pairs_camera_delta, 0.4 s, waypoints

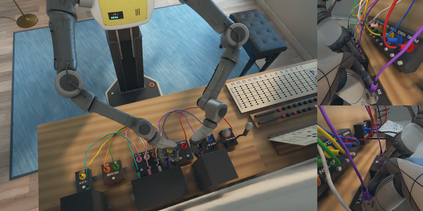R 55 271 900, 11 97 23, 97 -16 20, 14, tips 15 28 134, 16 72 135, 7 45 75, -11 45 68. L 205 234 925, 25 93 28, 95 -29 12, 9, tips 16 -33 135, 17 -69 135, 7 -48 71, -11 -44 65. Base. Camera 1074, 4 -47 -88

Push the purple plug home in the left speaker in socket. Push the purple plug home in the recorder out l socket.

R: position x=-13 y=-25 z=+16 grip=-6 thumb thumb_x=+1 thumb_y=+5 thumb_z=+0 index index_x=+0 index_y=-4 index_z=+0 middle middle_x=+0 middle_y=+0 middle_z=+3 ring ring_x=+0 ring_y=-2 ring_z=+4 | L: position x=-10 y=-26 z=+16 grip=-1 thumb thumb_x=+0 thumb_y=+1 thumb_z=-1 index index_x=+0 index_y=+1 index_z=+0 middle middle_x=-1 middle_y=+2 middle_z=+7 ring ring_x=+0 ring_y=+1 ring_z=+6 | base forward=+0 left=+0 turn_left=+0.0
